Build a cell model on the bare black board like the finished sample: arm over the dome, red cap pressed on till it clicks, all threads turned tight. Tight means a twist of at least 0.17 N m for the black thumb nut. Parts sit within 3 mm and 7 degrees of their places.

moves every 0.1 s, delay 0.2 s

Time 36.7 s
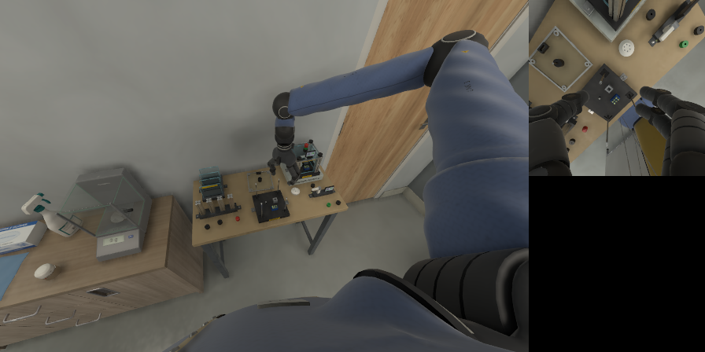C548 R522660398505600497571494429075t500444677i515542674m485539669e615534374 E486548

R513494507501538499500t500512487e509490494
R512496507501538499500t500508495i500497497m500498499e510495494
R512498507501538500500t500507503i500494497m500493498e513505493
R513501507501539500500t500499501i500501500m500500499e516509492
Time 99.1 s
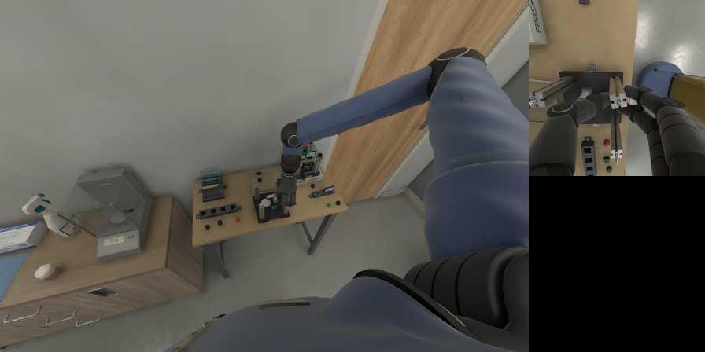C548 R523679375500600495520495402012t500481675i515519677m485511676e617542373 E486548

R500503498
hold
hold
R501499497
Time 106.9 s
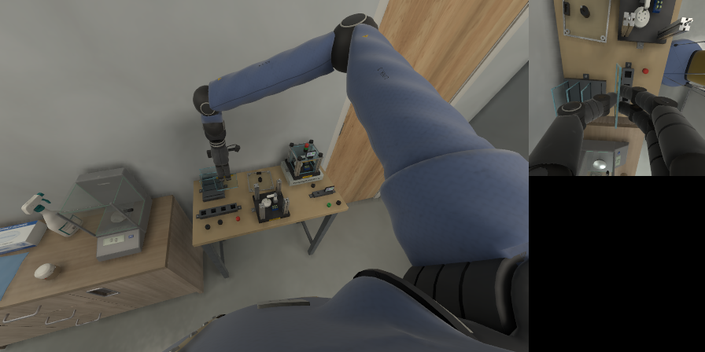C548 R456650391497600499525500403000t500491676i515511677m485511678e562525387 E486548

R549479482498500500500e554489490
R549481482497500501500e555491487
R549484482
R550486482498500500500
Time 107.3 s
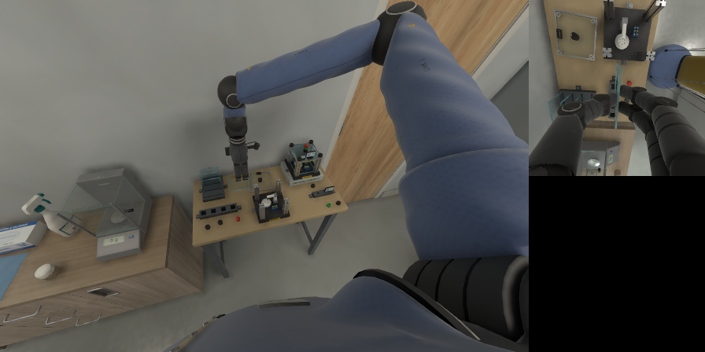C548 R476641384496600498525499403000t500491676i515511677m485511678e585521383 E486548

R551489482498500500500
R550495481498500500500e555503479
R548501482498500500500e553505478
R535512486498500500500e537512485
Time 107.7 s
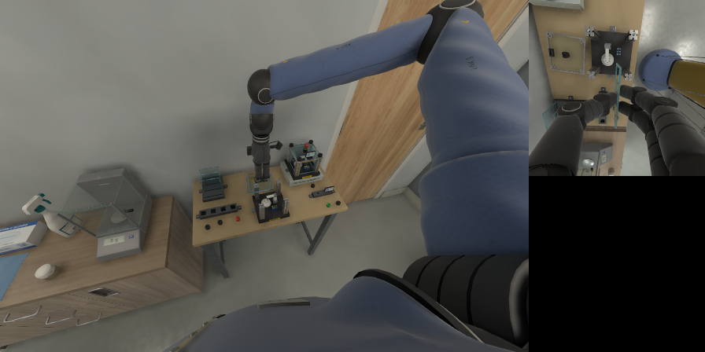C548 R497637376494600495525497403000t500491676i515511677m485511678e608520374 E486548

R521522492e522518493
R508525496e508517500
R501521498e502514502
R498511498
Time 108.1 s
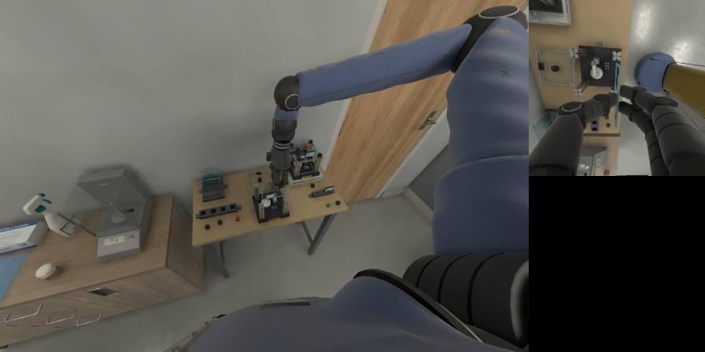C548 R510643372493600494525495403000t500491676i515511677m485511678e617525371 E486548

R499503498500500500500
hold
hold
hold
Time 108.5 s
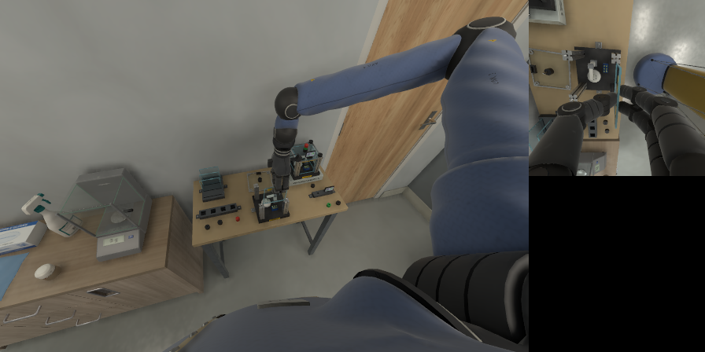C548 R511648372494600493525495403000t500491676i515511677m485511678e618527371 E486548

hold
hold
hold
hold
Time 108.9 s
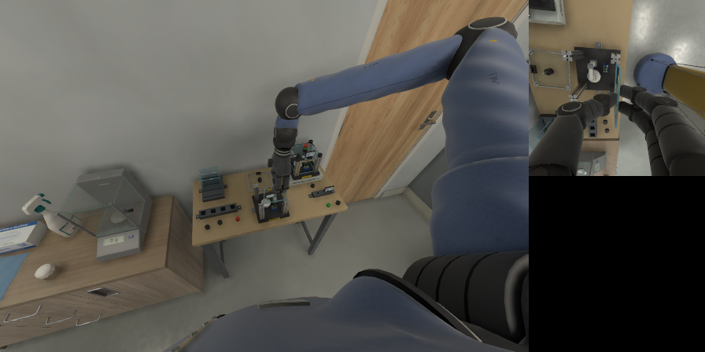C548 R511648372493600493525495403000t500491676i515511677m485511678e617527372 E486548

R500500500501500501500
R500501501
R500504500
R500505499
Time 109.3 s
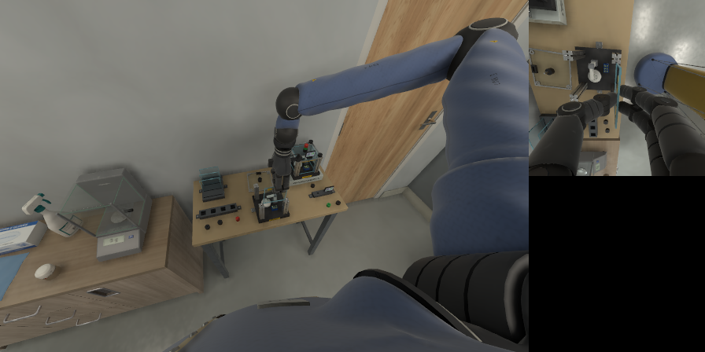C548 R511648372493600494525496403000t500491676i515511677m485511678e618527371 E486548

R501505498m500485493
R501503499
R498502498501500498500
R495502497502500495500
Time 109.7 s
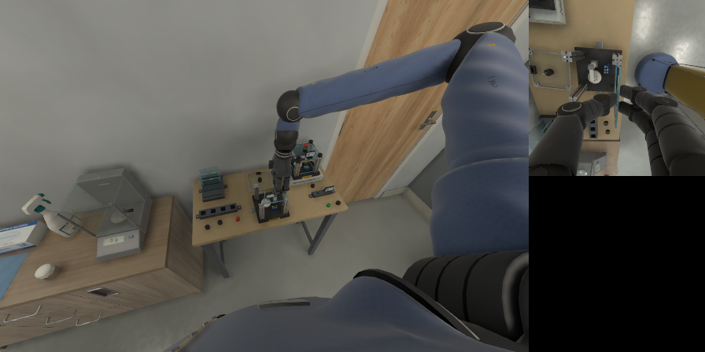C548 R511651372493600494525496403000t500491676i515511677m485511678e619529371 E486548

R492502497502500494500
R492501497502500494500
hold
R498499498
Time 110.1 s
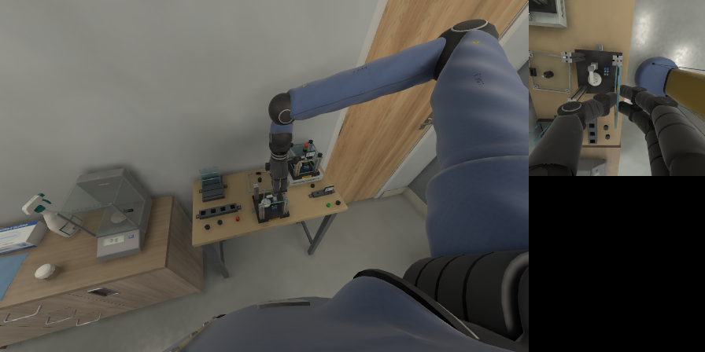C548 R509652372500600496525496403000t500491676i515511678m485511678e610528376 E486548

hold
hold
R499506498
R499514498
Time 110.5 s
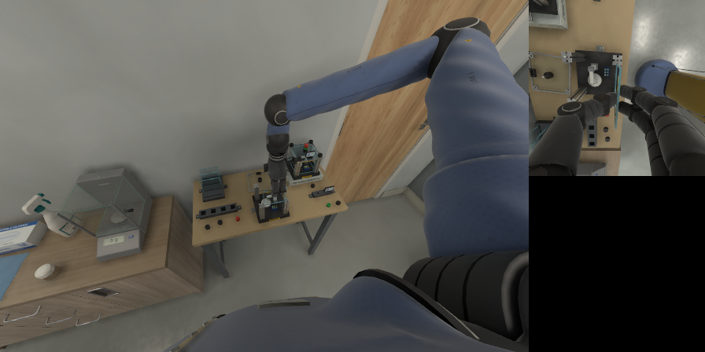C548 R509652372500600496525496403000t500491676i515511678m485511678e608528376 E486548

R499524499e498515503
R499530499e496518504
R499535498e494522505
R499534499e496524504
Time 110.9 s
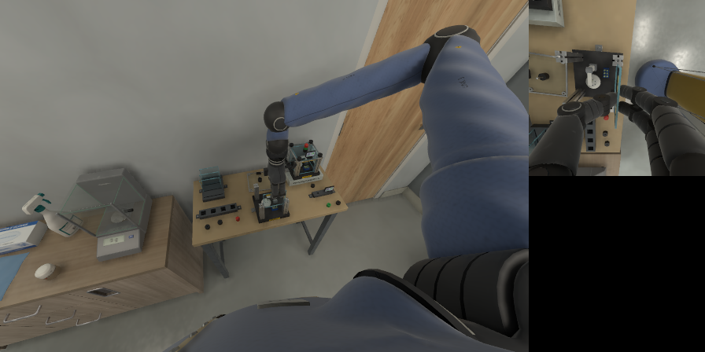C548 R509662372501600496525496403000t500491676i515511678m485511678e606533378 E486548

R499531498
R500526498
R499517498501500500500
R499511498
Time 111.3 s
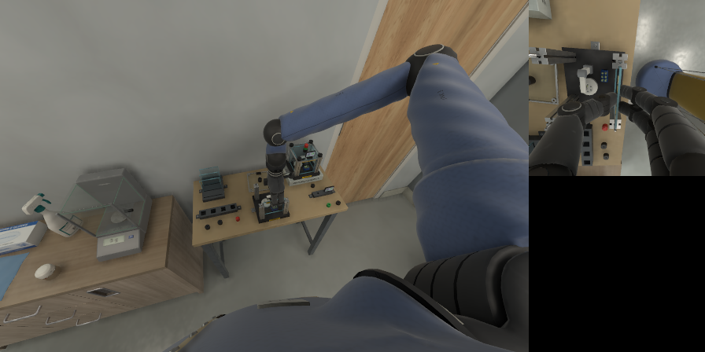C548 R509676372501600496525496403000t500491676i515511678m485511678e604542380 E486548

hold
hold
hold
hold
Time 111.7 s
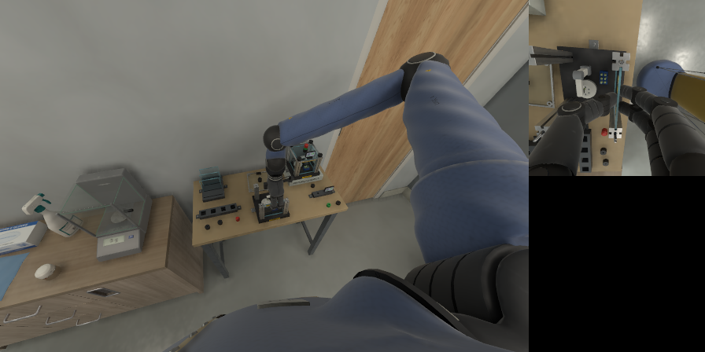C548 R509679372501600497525497403000t500491676i515511678m485510678e603544380 E486548

Rt500509496i500493497m500492497
R499498499t500499500i500499500m500499500
Rt500499500i500501500m500501500
R499496499t500498500i500503500m500503500
R499488498t500497500i500504500m500504500
R498478499t500491500i500508500m500508500
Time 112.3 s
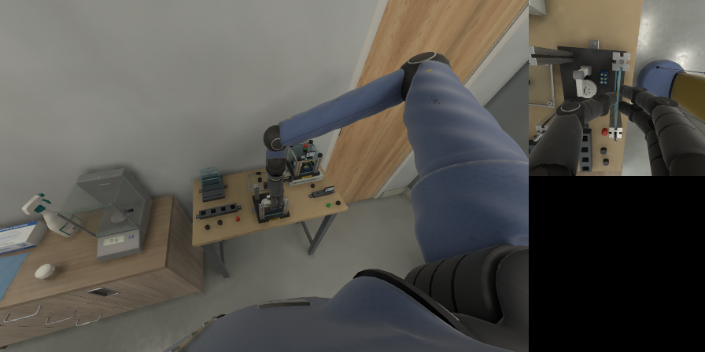C548 R509679372501600497525497403001t500489677i515512678m485512678e604544380 E486548

R490471503t500487500i500510500m500510500
R479470508t500490500e484479504
R466475513i500504500
R456479518
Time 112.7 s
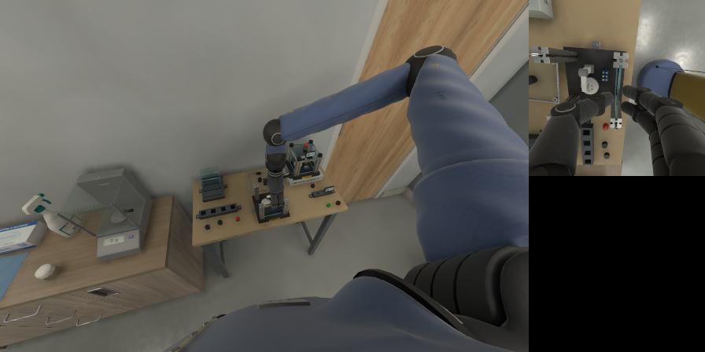C548 R506670373501600497525497403020t500478677i515521678m485521678e601537380 E486548

R452485520501500500500
R451489521
R451492521e455496509
R451494521502500500500
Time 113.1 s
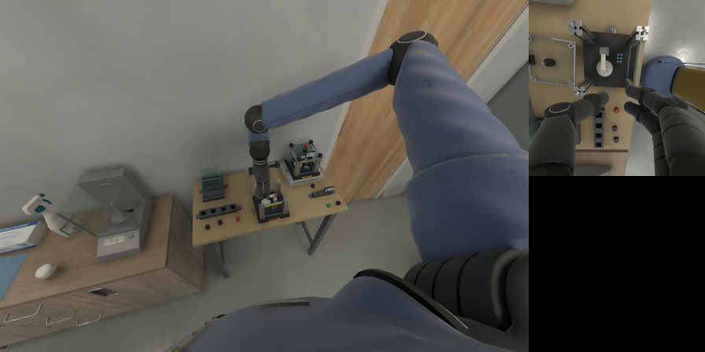C548 R489662381501600497525497403026t500475677i515523678m485523678e584534385 E486548

R451495521
R450497521
R451500521
R450501521502500501500
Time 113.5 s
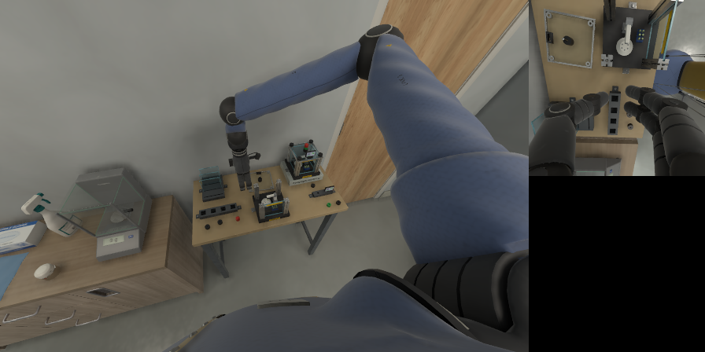C548 R468660391501600498525498403026t500475677i515523678m485523678e564532388 E486548

R450503521e453506501
R450504521e450506499
R451506521502500500500
R452510520503500500500
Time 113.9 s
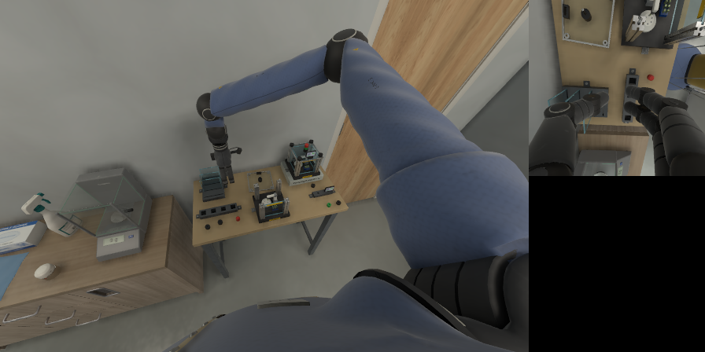C548 R448661400501600499525498403026t500475677i515523678m485523678e543535389 E486548

R454515520
R459520518502500501500
R472523512
R486522506
